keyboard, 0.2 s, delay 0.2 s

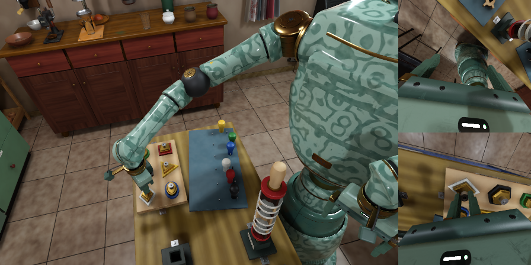R -237 738 472, 1 100 1, -61 0 79, 18. L 325 590 242, -3 100 -2, -63 0 78, 110. Base. Camera 810, -4 70 71, 100 6 0

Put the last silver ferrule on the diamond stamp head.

R> f3 w1 x18
